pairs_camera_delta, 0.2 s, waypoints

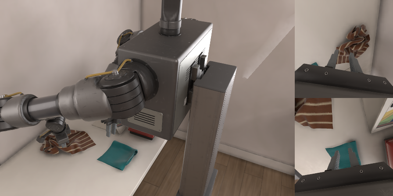R -187 180 1351, -12 91 39, 59 -25 77, 27. L -403 206 1246, -14 56 81, -48 -76 44, 34. Base. Camera 977, 2 -84 -54

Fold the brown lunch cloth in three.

R: position x=-53 y=-10 z=+1 rotation rx=+5.5 ry=+9.7 rz=+1.0 | L: position x=-13 y=-30 z=+55 rotation rx=+9.4 ry=-0.9 rz=+3.6 | base forward=+0 left=+0 turn_left=+0.0
